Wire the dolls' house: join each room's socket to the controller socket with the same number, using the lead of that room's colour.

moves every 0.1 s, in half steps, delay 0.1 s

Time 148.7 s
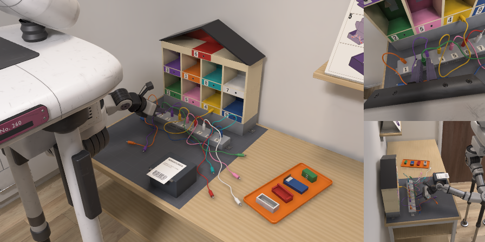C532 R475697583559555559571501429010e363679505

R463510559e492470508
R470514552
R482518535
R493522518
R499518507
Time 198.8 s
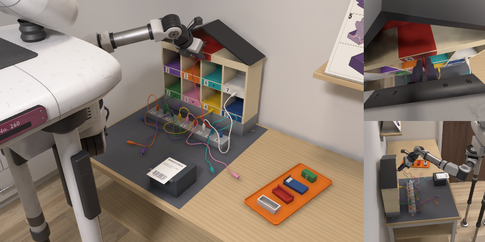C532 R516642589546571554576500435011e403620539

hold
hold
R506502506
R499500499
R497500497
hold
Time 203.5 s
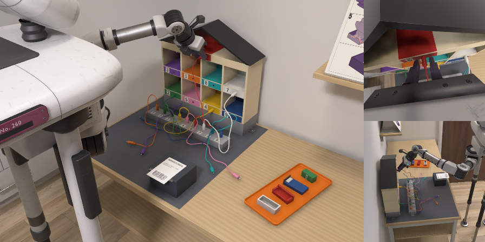C532 R516642589543575550576501435026e405618539

R493486493500502500500
R480464477
R469452463500510500500
R463456455499526501500
R459468450499538501500
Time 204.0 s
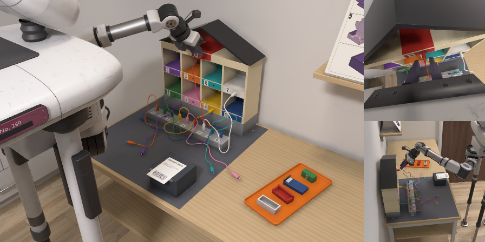C532 R512635584545575548572501431026e401616537

R456478448499542501500
R459488445499542501500
R465502442497542503500
R473518439497542503500
R483532441499542501500
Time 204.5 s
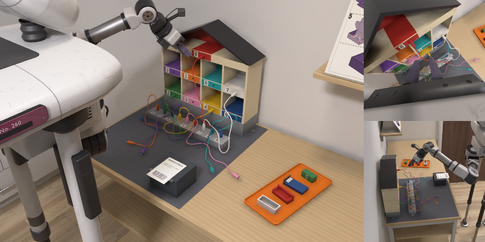C532 R500632568558577526539501408026e386625533

R497542443499542501500
R506550449497540503500
R513554451499540504500
R514556455500542503500e513558513
R517556458500542503500
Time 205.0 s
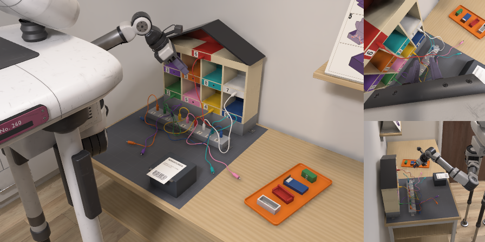C532 R501645555562578503504501400026e385639534

R518558459499540501500
R520558458500540503500
R518558459500542503500
R520556460500542503500
R520558460500540503500
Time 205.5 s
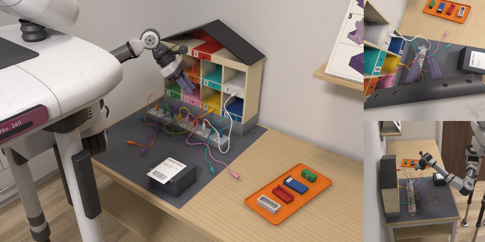C532 R506660544557580481467501406026e392651537

R521556459500540503500
R518556459501540501500
R518556459501540501500
R518558459501540501500
R520558460501542501500
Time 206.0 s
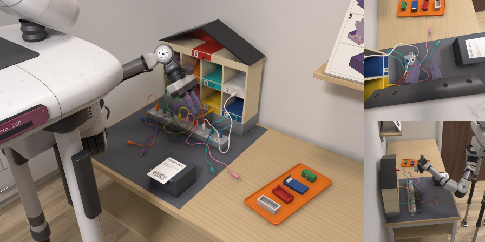C532 R511675534545581462436501424026e401659540

R520556460503542503500
R518556459503540503500
R518556459501540501500
R520558460501540501500
R520558460501540501500
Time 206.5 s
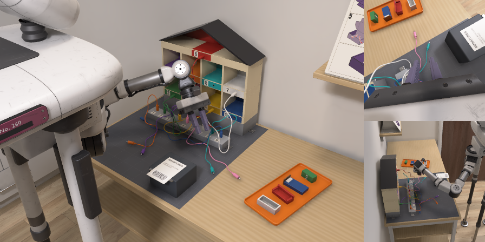C532 R515688524530582451414501449026e410664541

R520556460503540500500
R517554460503540500500
R514544469501532501500
R507522484501516501500
hold
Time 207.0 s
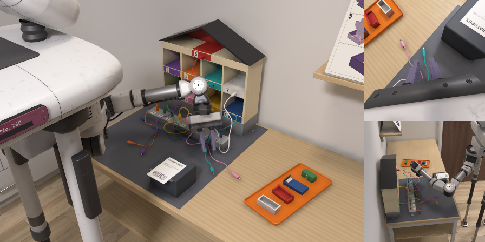C532 R519701515512583445402500479026e423669542

hold
hold
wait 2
R501498501
hold
hold
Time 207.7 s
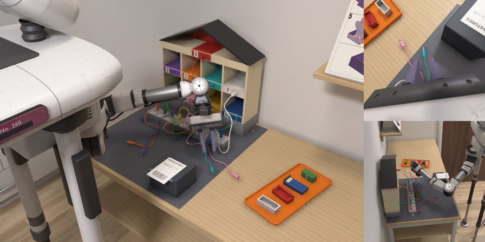C532 R520701515512583446402500479026e424669542

hold
R507528473489496497503
R514552449480494494500
R514560452480494494500
R509548472486496497500
R503536489
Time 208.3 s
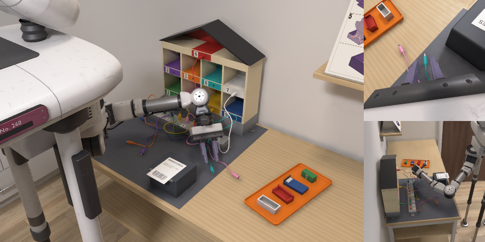C532 R522710507516576437403501476029e423680538

R501526496
R500514500
hold
hold
R500502500500500500471
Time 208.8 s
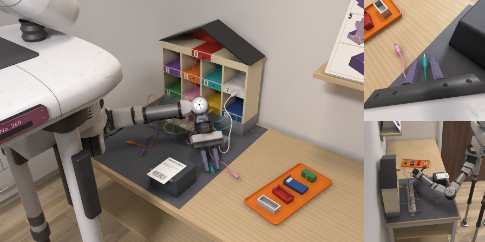C532 R522714506516575436403500475029e422681537

hold
hold
hold
hold
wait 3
R499480499
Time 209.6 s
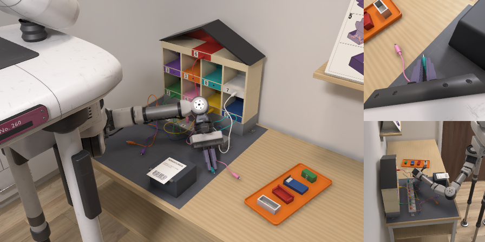C532 R522714506517575436403500475010e422681537

R497456500500496500500
R496440504500484500500
R496440510500470500500
R493446516500462500500
R493448521499460499500
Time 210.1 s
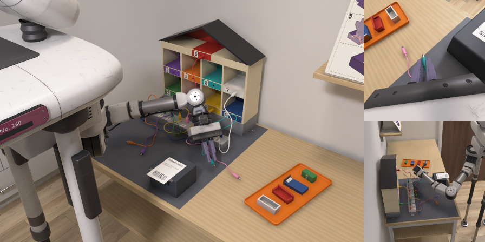C532 R521704507523575438406500465010e418678539

R491450525499460499500
R489452528500460500500
R486454531500460500500
R487456535500460500500e456490490
R489458537499460499500
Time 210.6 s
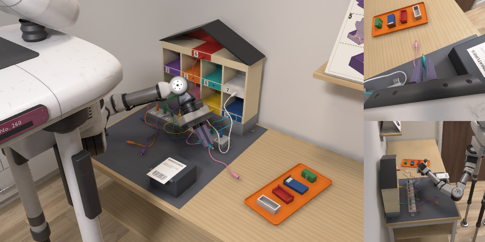C532 R519692514544575450425501434010e406674538

R486462537500460500500
R486462540500460500500
R486464540500460500500
R486464540500460500500
R484464541500460500500
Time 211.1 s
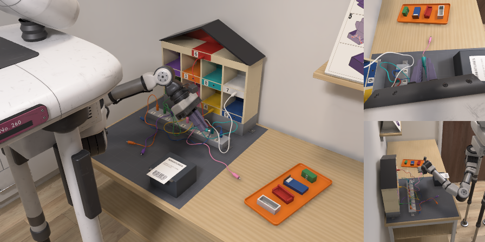C532 R515681524559575469453501412010e396669535

R486464542500460500500
R486464542500460500500
R489466542500460500500
R490466544500460500500
R490468547500460500500
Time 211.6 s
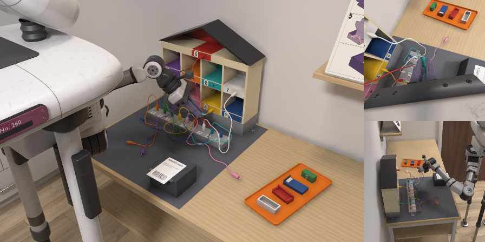C532 R512671535566574494491500400010e388660534

R490470547501460499500
R494472548501460499500
R499474549500460500500
R504480552500460500500
R507486552500460500500
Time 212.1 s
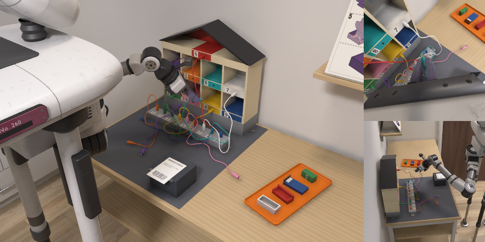C532 R510664548565574518527500404010e388651535

R511494554500460500500
R517500554500460500500
R521506552500458500500
R520510551501458501500
R518514550501460501500
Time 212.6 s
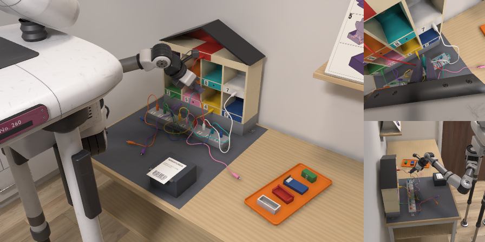C532 R515663562554574540560500420010e397644540

R520518548501462499500
R520524545501474499500
R517524540500488500500
R508516525
hold
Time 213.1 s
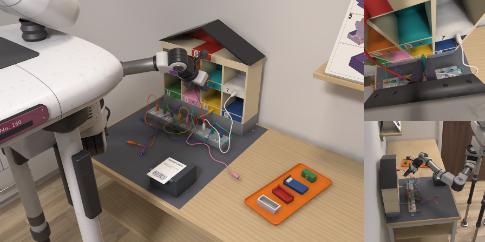C532 R520668573543574552576500436010e405644543

hold
hold
hold
R511504511
R521506521501500499500
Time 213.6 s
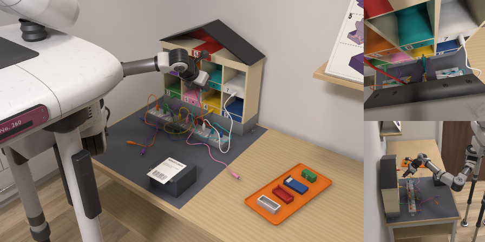C532 R520668574543574552576500435010e406644543

R520506523
R514502517
R508500511
R508500508
R507500510
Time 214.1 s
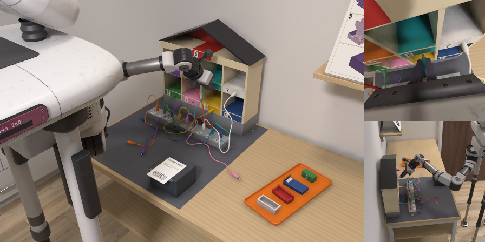C532 R524669578544573552576500435010e409644544

R507500510
R507500510
R508500508
R508500508
hold
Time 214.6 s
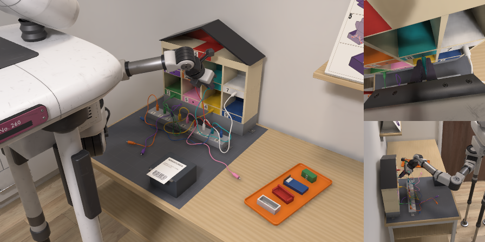C532 R525669580543574552576500436010e411644544

hold
R508500511
R513500516
R516500518
R517502520
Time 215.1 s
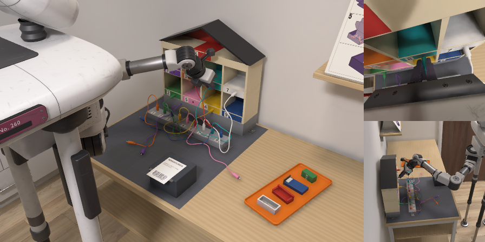C532 R526669580543575551576500436010e412644544

R514502517
R513502516
hold
hold
hold
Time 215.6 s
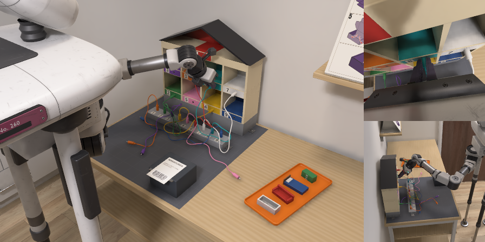C532 R527669582543575551576500436010e413644545

hold
R504500504
R500500497
R499500496
hold
hold
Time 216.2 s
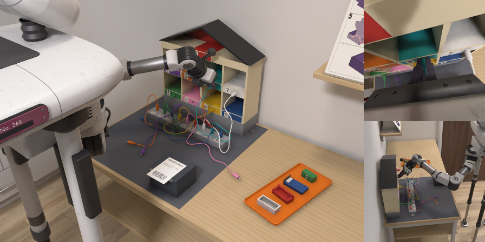C532 R527669582544573552576500436010e412644544

R497500497500500500516
hold
hold
hold
hold
R500500500
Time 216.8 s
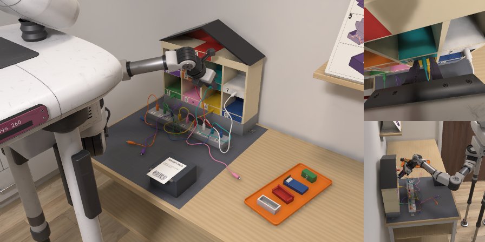C532 R526669581544573552576500436026e412644544

R494488492
R482466479
R470452465499508501500
R460452455499524501500
R455464446497534503500
R453476442497538503500
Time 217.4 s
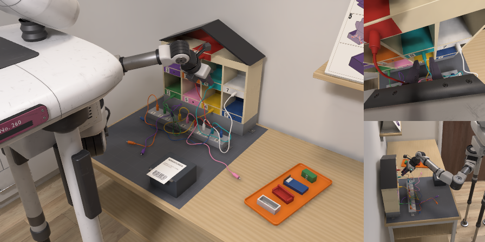C532 R520660574549574547569501428026e402641542

R456488436497540503500
R463500432497540503500
R476510428497540503500
R487522425497540503500
R500530426499540504500
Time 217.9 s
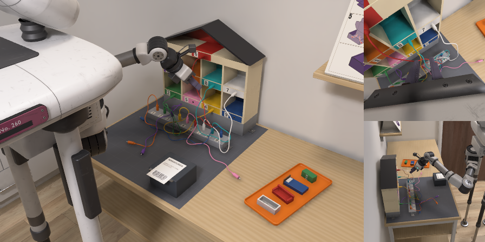C532 R510659558558576529544501410026e391645537

R509536429499540504500
R517538429499540504500
R520540432499540504500
R524542436500538503500
R526544438500538503500
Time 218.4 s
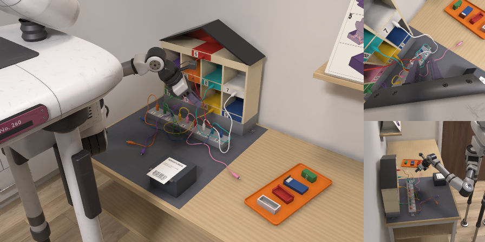C532 R513669538562578505506501400026e391654537

R530546439499540504500
R531546441499540504500
R531548443500538503500
R533550445500538503500e545532511
R535550448501538504500e552530513
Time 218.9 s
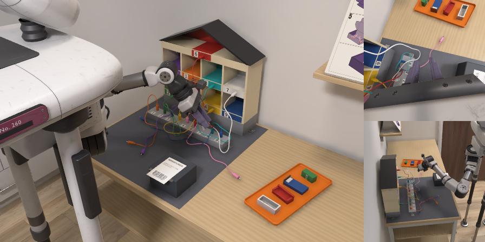C532 R520681523557580484471501404026e401661540

R537552449501540504500
R538550451503540503500
R537552452501538501500
R538550453501536501500
R537550455503536503500
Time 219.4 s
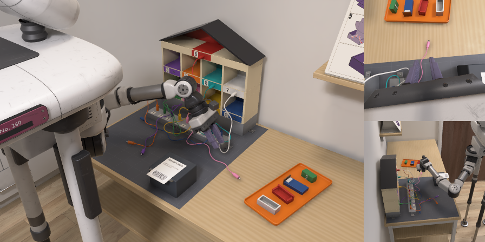C532 R530695510546582466440501420026e416667542

R528538463503530503500
R513518482
hold
hold
hold
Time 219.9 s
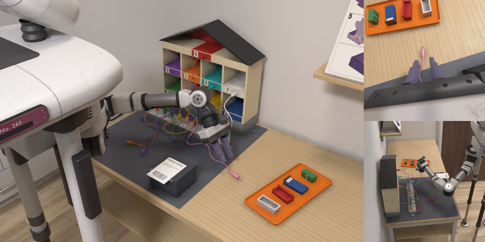C532 R534701504539583460428501431026e423668542

R521526484492510494500
R540552469484520487500
R540562469483520486500
R524550482489514489500
R510534493
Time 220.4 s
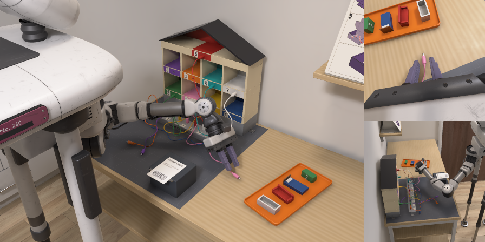C532 R540709499539577450421500439026e428677540

R504524499499502499500
R500514500
hold
hold
R500502500500500500474
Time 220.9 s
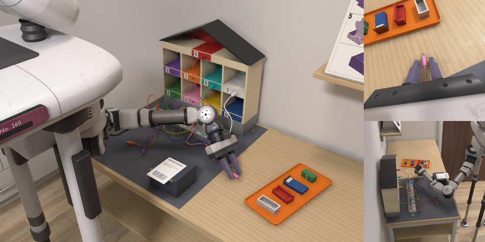C532 R541714498540574446419501441026e428681538

hold
hold
hold
hold
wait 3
R500480500
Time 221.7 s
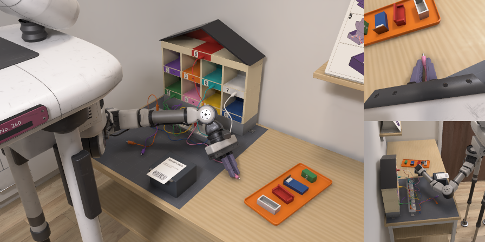C532 R541714498540574446419501441011e428681538

R496456501501498501500
R487432510500486500500
R477424520500472500500
R466428534500462500500e438476503
R456438544500462500500
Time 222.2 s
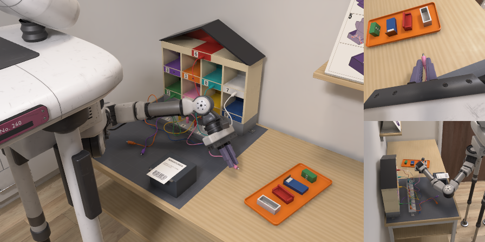C532 R539703500545575451425501433011e424676540

R449448551499462499500
R446456557499462499500
R443464559500462500500
R442470564500462500500
R442472564500462500500
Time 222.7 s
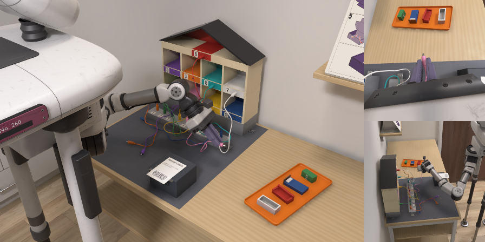C532 R526690514559574469453501412011e404671538

R442472564500462500500
R443472565500462500500
R446474568500462500500
R449478571499462501500
R452482573500460500500
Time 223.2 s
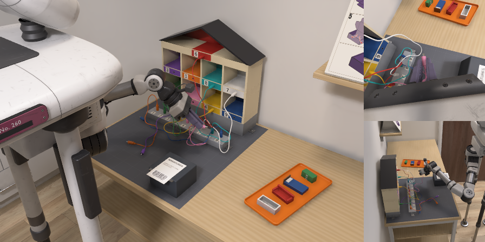C532 R510682532567574493489501401011e384666530

R456484578500460500500
R459486581500462500500
R463488582500462500500
R466490582500462500500e487492493
R469494585501460501500e496494499
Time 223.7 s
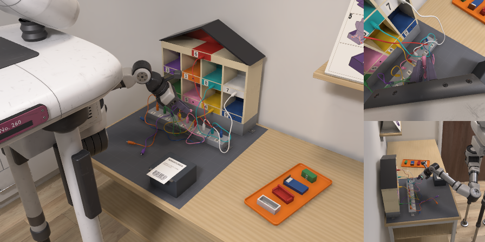C532 R501678551566574513520500402011e377664526

R473500586501460501500e500494503
R480508588500462500500e507494507
R484518586500462500500
R493532581500460500500
R503546574501460501500
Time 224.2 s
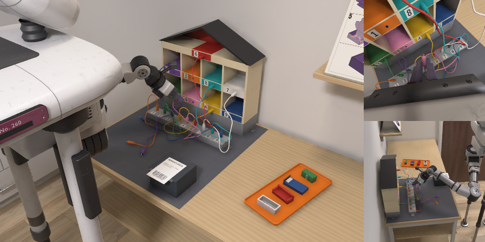C532 R495679574557574535552500415011e378662527

R514560562501462501500
R520566551503466500500
R521560535501476499500
R517548523
R510528510
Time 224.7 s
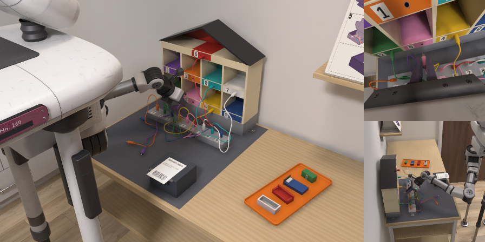C532 R498694589544573552576500435011e388669532

hold
hold
R501500499
hold
hold
R511502511
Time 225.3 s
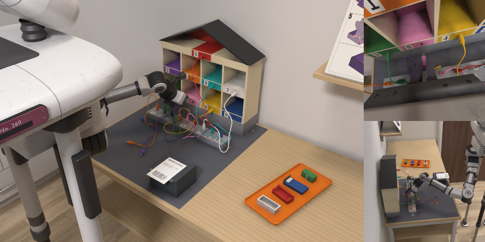C532 R499696590544573552576500435011e389670532

R521506521
R520506523
R514502517501498499500
R510500513
R507500510
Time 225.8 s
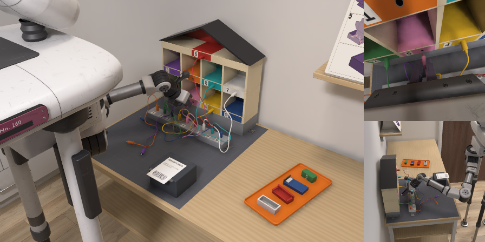C532 R503697595544573552577500436011e393670534

R506500508
R507500507
R508500508
R508500511
R507500510
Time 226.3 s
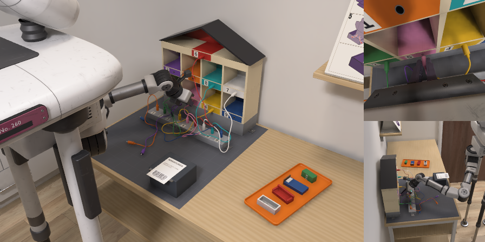C532 R505697597543574552577500436011e395669535

hold
hold
R508500508
R511500514
R514500517
R516500518
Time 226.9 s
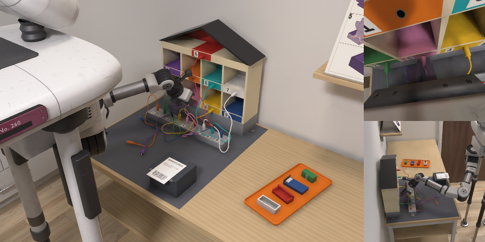C532 R506697598543574552577500436011e397669536

R513500516
hold
hold
hold
R504500504
R500500500
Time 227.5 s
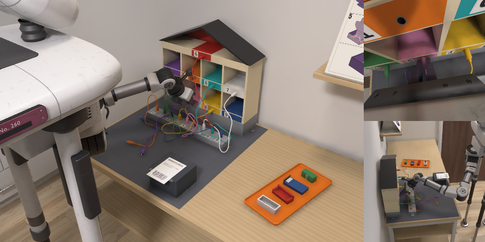C532 R506697598543574551577500436011e398668536

R500500497
R500500497
hold
hold
R500500497500502500515
hold
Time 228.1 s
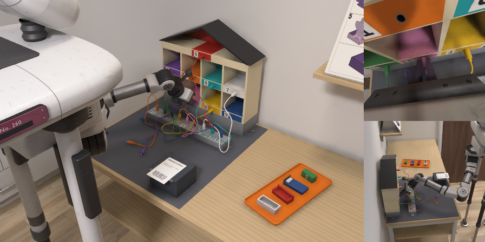C532 R506697598544573553577500436011e397669536

hold
hold
hold
hold
R493488493
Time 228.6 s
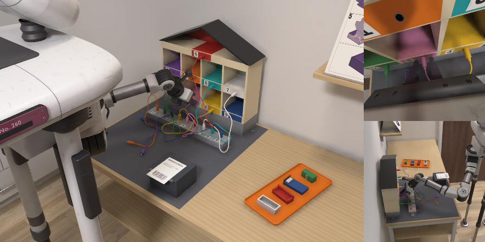C532 R506697598544573552576500435026e396669536

R480464480
R475452472500510500500
R475460472499526501500
R479470476499538501500
R480474477499540501500
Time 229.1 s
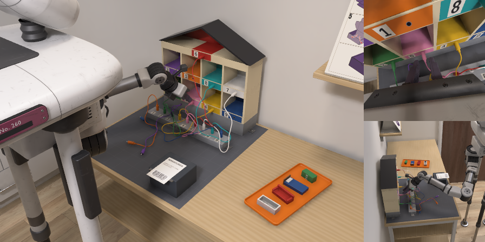C532 R501688592551574545565501424026e388665533

R480476475499540501500
R479478473497542503500
R479480473497542503500
R477480475499542501500
R479480473499542501500
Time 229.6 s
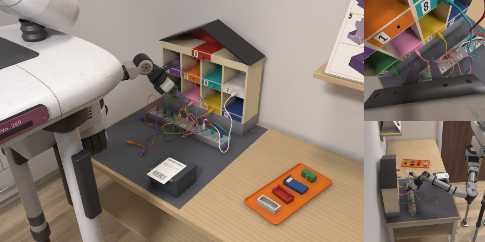C532 R496683586561575525537500407026e382663530

R477484472500542503500
R475488472500540503500
R473492470500540503500
R475496472500542503500
R475500472500542503500
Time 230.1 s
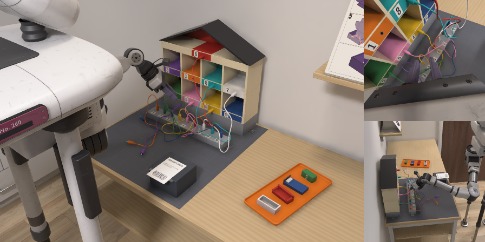C532 R489680578564577502502501400026e380662529

R473504470500540503500
R473508470500540503500
R475512472500542503500
R475514472500542503500
R473514473500540503500
